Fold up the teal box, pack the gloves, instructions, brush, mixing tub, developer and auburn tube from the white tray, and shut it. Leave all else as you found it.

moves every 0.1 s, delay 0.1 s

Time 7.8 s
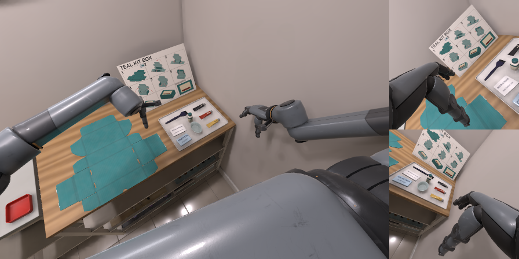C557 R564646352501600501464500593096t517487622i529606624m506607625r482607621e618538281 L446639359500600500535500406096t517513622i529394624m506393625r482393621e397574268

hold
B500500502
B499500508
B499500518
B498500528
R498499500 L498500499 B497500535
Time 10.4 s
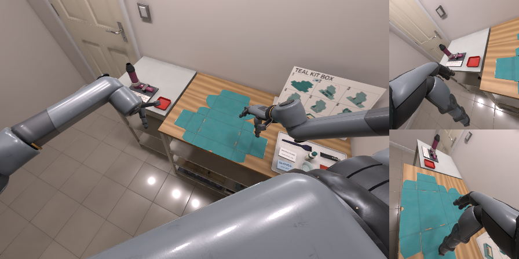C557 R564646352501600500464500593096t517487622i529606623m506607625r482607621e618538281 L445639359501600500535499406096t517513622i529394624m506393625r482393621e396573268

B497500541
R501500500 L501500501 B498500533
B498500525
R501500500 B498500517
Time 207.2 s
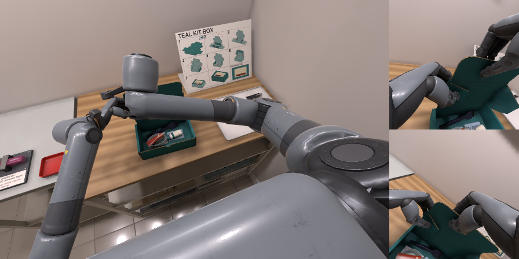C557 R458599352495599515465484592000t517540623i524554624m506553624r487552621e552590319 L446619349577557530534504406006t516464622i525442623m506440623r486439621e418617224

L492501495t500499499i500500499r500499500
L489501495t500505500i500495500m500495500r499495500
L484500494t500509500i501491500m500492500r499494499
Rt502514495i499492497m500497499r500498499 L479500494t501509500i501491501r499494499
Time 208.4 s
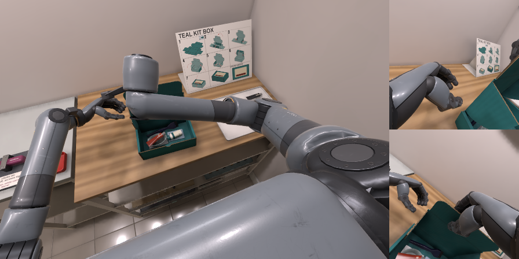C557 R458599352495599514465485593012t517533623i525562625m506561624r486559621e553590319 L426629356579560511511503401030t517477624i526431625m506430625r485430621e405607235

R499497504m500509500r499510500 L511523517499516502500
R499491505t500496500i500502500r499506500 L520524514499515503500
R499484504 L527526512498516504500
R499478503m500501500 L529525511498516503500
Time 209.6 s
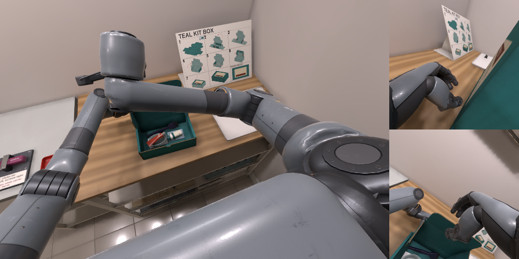C557 R456584349494598518472481594040t517518623i526575624m506575624r485575621e545585323 L453649364572564475466500406029t517476624i526431625m506431625r485430621e420595270

hold
hold
Rt505502501i500504501m500501500
Rt529516498i502519499m500513503r500505501
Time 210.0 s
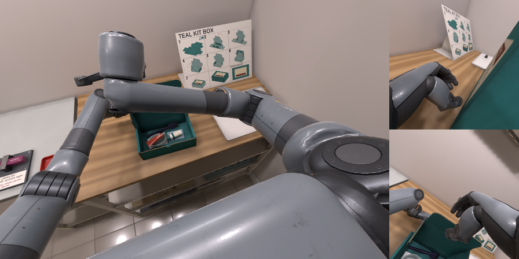C557 R456584348494598518472481594040t517518624i526575624m506575624r485575621e544585323 L453649364572564475467500406029t517476624i526431625m506431625r485430621e420596269

Rt549537486i504541492m500538501r498524501
Rt547556469i506557476m500559490r496544494
Rt520564457m500557479r495556480
Rt492552463m500533482r496543477
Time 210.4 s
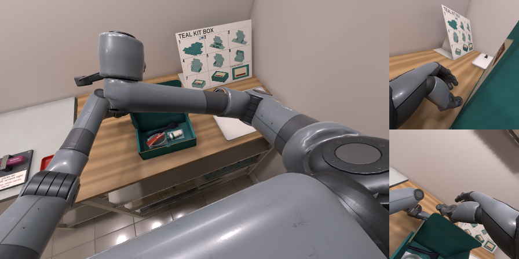C557 R456584348494598518472481594047t572562604i531626611m506624622r482609620e544585322 L453649364572564475467500406029t517476624i526431625m506431625r485430621e420596269

Rt484530479i501508493m500513490
Ri501506494m500509492r499509491
Rt494504498
R500504497499500499500i500503496m500505495
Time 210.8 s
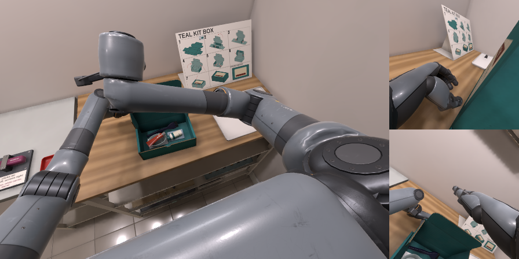C557 R456584348494598518472481594027t560602575i533642598m506650605r478643599e544585323 L453649364572564475467500406029t517476624i526431625m506431625r485430621e420596269

R499510490496500498500t500501499r500501499e498502499
R498517484492500497500t499500500
R498521481490500497500 L499500499
R499523484492500497500t497501500i500501498
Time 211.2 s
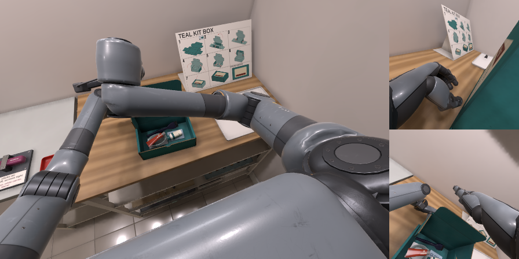C557 R455590343497599510472490595028t560602574i533642598m506653602r478644597e543587322 L453649364572564475467500406029t517476624i526431625m506431625r485430621e420596269

R500522489495500498500t495502500i500501499 L500500499
R502516491499500500500t498501500i500502498 L500500499
R504509487t501500500
R506505483502500501500i500503497
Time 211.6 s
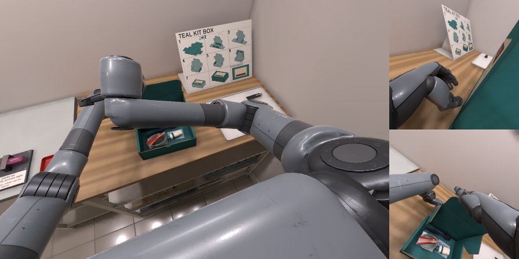C557 R455598337499600504471496596027t557604574i533643597m506653602r478644597e543591319 L452649364572564475467500406029t517476624i526431625m506431625r485430621e420596269

R506504481503500501500
R506506482506500502500t501500500
R505511485512500503500i500499501e513502499
R504516488515500504500t499500500e516501500
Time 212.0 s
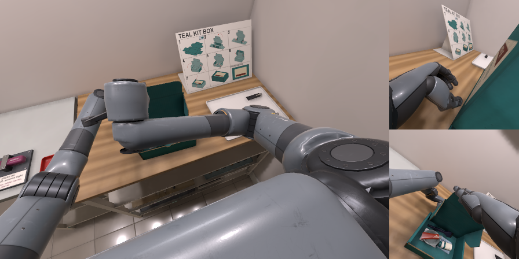C557 R458600330496599512472487595029t559603574i534644595m506653602r478644597e546594317 L452649364572564475467500406029t517476624i526431625m506431625r485430621e420596269

R503518490516500505500
R502518493517500506500m500501499
R501519497517500505500
R501520499516500505500i500498502m500501499
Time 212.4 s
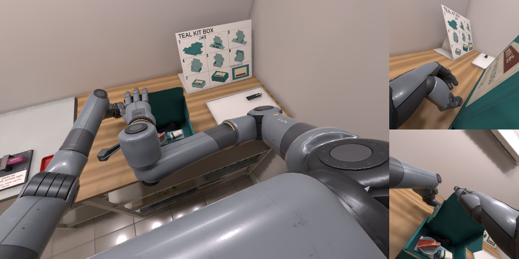C557 R458607327489592538474460588029t558603574i534644595m506654600r478645596e552595316 L452649364572564475467500406029t517476624i526431625m506431625r485430621e419596269

R500521500516500505500m500500499 L500500500
R500522501515500505500i500497503e504501499
R500525501514500504500i500497504m500498502r500498503e502502499
R500529501512500503500m500497503e500505497
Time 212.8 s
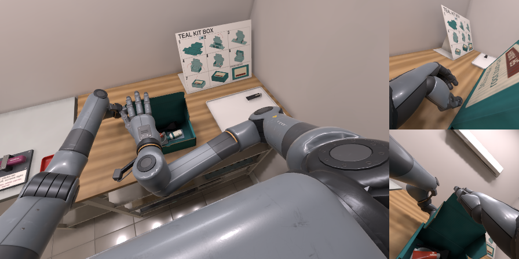C557 R458613328481577561479436574030t558603574i534644594m506656598r478646595e555595316 L452649364572564475467500406029t517476624i526431625m506431625r485430621e419596269

R500531502510500502500
R500533503505500501500i499495506m500496504r500497503 L499501502499500500500
R500532503500500500500m500496504r500497503
R500526501i499496504m500496503
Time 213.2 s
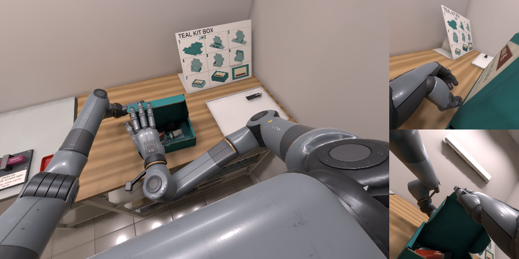C557 R459623327478564574482423561029t558603574i533643596m506654601r478645597e554598314 L452649364572564474467500406028t517475624i526431625m506431625r485430621e419596269

R501522499497500499500m500498500r500499501
R501520499495500498500m500499499r500500501e500502497
R500518501493500497500m500500498r500501500
R500509501491500497500m500499499 L500501501
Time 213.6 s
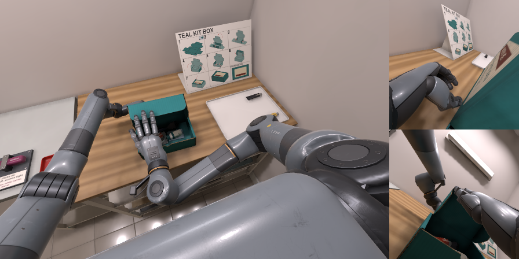C557 R459632326478567571481426564027t558603574i533642597m506652602r478645597e554600311 L452649364572564474467500406028t517475624i526431625m506431625r485430621e419596269

R502496496488500496500m500499499r500497502
R503485492486501495500m500498500r500496503
R503479490485501495500i500498503r500496503
R503475492485500495500m500500502r500502496e502497503
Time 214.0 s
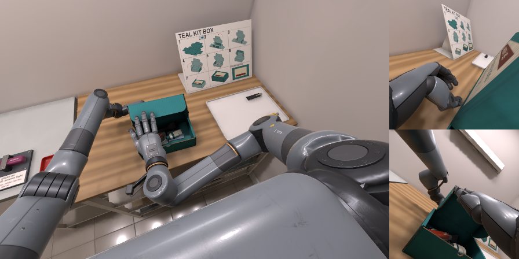C557 R460630323483579559477439576026t558603574i533640599m506651600r478642601e556600311 L452649364572564474467500406028t517475624i526431625m506431625r485430621e419596269

R501471497485500495500i500502498m500501502e499495506
R499468503485500496500r500504494e496494506
R498468508486500496500m500499502r500503494e494494506
R496470515489500496500i500501498m500501500e492493507
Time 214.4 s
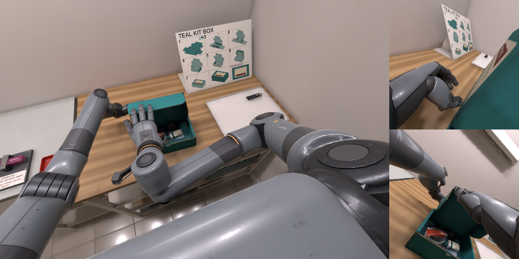C557 R461617321488591539474459587027t558603574i533642598m506652602r478643599e556598313 L452649364572564474467500406028t517475624i526431625m506431625r485430621e419596269

R494473523491500497500i500501499e492491508
R493474531492501498500r500501500e493489509
R492472537492501497500r500500502e491486511
R491472539492500497500r500499503e488484512
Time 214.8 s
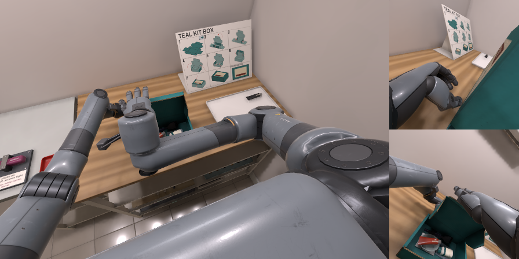C557 R458605332493596525472473592028t558603574i533643596m506653602r478646595e553595316 L452649364572564474467500406028t517475624i526431625m506431625r485430621e419596269

R491473537493500498500r500499501e488484512
R493476532494500498500
R495480525495500499500
R496486519496500499500r500499500
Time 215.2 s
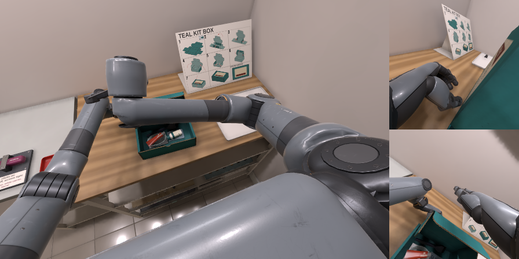C557 R455594347496599514471485595028t558603574i533643596m506653602r478642600e547588321 L452649363572564474467500406028t517475624i526431625m506431625r485430621e419596268

R497490514497500499500r500499500
R498493509r500503496
hold
hold
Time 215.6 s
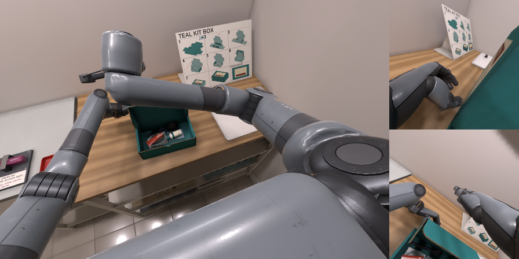C557 R454590352497599510471490595028t558603574i533643596m506653602r479640602e544584323 L452649363572564474467500406028t517475624i526431625m506431625r485430621e419596268

hold
hold
hold
R500501500
hold
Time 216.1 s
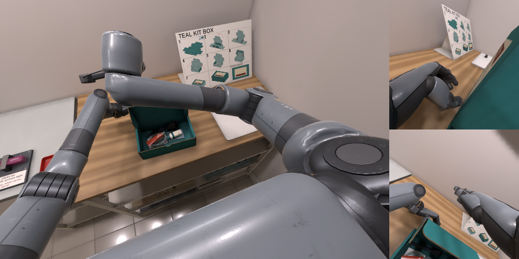C557 R454590352497599510471489595028t558603574i533643596m506653602r478641601e544584323 L452649364572564474467500406028t517475624i526431625m506431625r485430621e419596269

R500501500
hold
hold
Rr500504495
Rt511492504i499495505m500498502
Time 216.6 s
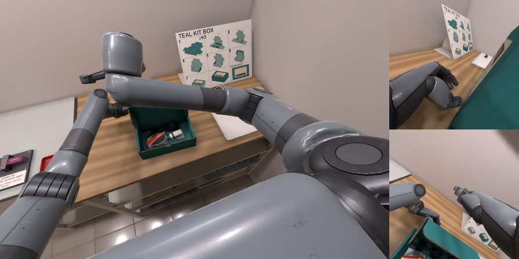C557 R454591352497599510471489595028t558603574i533643596m506653602r478641601e544584323 L452649364572564474467500406028t517475624i526431625m506431625r485430621e419596269

Rt523467520i498484515m500487511r500498502
Rt514438538i497477520m500471519r502485512
Rt480415545i497470521m500466518r503476517
Rt445417531m500469511r503475514
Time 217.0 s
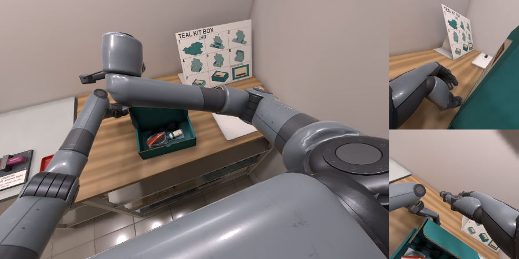C557 R454591352497599510471489595051t579561602i531625613m506632617r480632610e544584323 L452649363572564474467500406028t517475624i526431625m506431625r485430621e419596269

Rt445442512i498486507m500481505r502483507
Rt468469499
Rt487487497r501494501
Rt493498499i500497501m500496500r501494501
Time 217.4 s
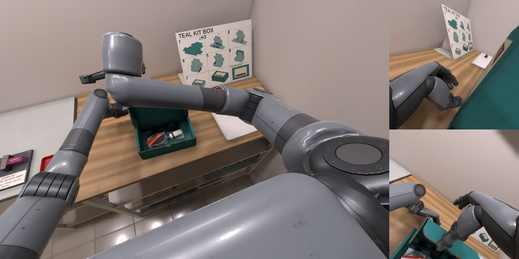C557 R454591352497599510471489595096t522490623i529606623m506608625r482611620e544584323 L452649363572564474467500406028t517475624i526431625m506431625r485430621e419596269

R500502502498500499500t495501500r501494501
R499504504497501499500 L500500501
R498504505497501499500t499503501i500497501m500497500r500496500
R499505505497500499500t500506501i500495501r500498500 L500500501500501500500
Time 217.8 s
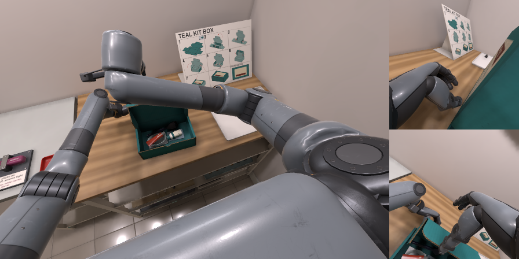C557 R454592353498600507472492596096t517489623i529604624m506604625r482604621e544584323 L452649364572564474467500406028t517475624i526431625m506431625r485430621e419596269

R499505504497500499500t500505501m500495500r500496500
R499505504497500499500t500506501m500499500r500495500 L500499501
R499504505497500499500t500514502i500494501m500497500r501494500
R499504504497500500500t500504500i500497500m500496500r500498500
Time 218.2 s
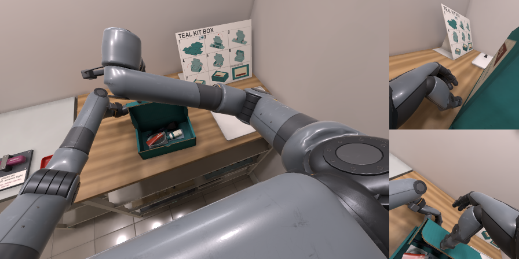C557 R453594355500600503472497596086t517496624i528599625m506600625r483598621e543584323 L452649364572564474466500406028t517475624i526431625m506431625r485430621e420595270

R499505503497501500500t500501499i500498499m500495500r500496500
R499506502498500499500t500498499i500499499m500495500r500496500
R500507498499500499500t500501499i500498499m500495500
R502509494499500500500t500504500i500495500m500495500r500496500
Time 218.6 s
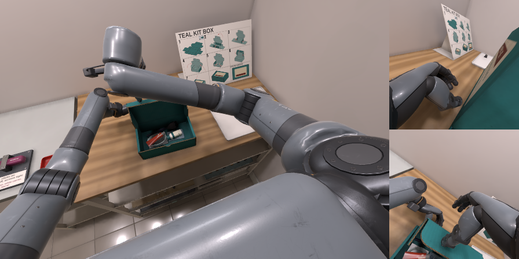C557 R453597356501600499472501596077t517501624i528594625m506595625r483594621e542585323 L452649364572564474466500406028t517475624i526431625m506431625r485430621e420595270

R504511489i500495500m500495500r500496500
R505513485501500500500t500505500i499494500m500495500r500496500
R505513484i500495500m500495500r500496500
R505514483501500500500t500504500i500495500m500495500r500495500e510508496
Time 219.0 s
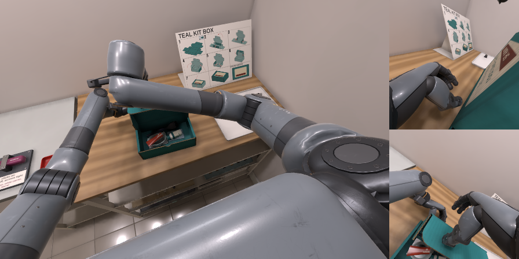C557 R454602351500600499472501596066t517505624i527588625m506588625r484589621e544588321 L452649364572564474466500406028t517475624i526431625m506431625r485430621e420595270

R505515484503500501500t500504500i500495500m500495500r500495500
R505517484504500501500t500504500i500495500m500495500r500495500
R504519486506500502500t500504500i500495500m500495500r500495500
R504521487507500502500t500504500i500495500m500495500r500495500
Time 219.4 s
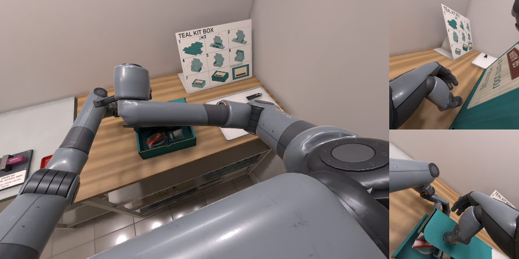C557 R456608344499600504472496596055t517510624i527582625m506582625r484583621e548591319 L452649364572564474466500406028t517475624i526431625m506431625r485430621e420595270

R503524491t500504500r500496500
R502525494t500504500r500497500
R502526493504500501500t500506500i500497500m500498500r500495500
R503525491509500503500i500497500r501494500
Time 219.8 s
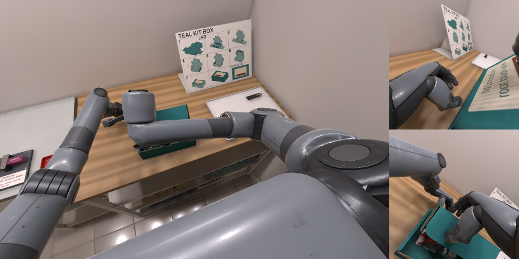C557 R457617340498600510472490596048t517513623i526578625m506578625r485578621e552596316 L452649364572564474466500406028t517475624i526431625m506431625r485430621e420595270

R504523489514500505500e514506492
R505521488517500505500t500501500i500501500m500501500r500503500e513505493
R504521488518500505500t501501500m500501500e511507492
R504521489518500505500i500502500r500505500e508507492
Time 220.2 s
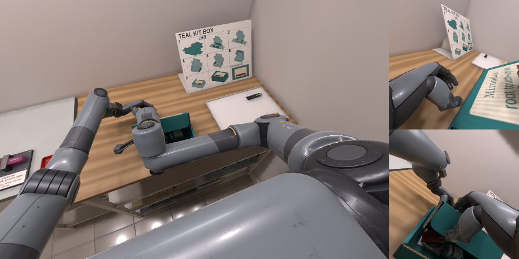C557 R459626336491595531474468591046t516515624i526577625m506578625r485576621e557599312 L452649364572564474466500406028t517475624i526431625m506431625r485430621e420595270

R503518491516500505500r500501500
R502515493513500504500m500499500
R501509497508500502500t500502500i500499500
R500504500503500501500t500505500i500498500r500495500
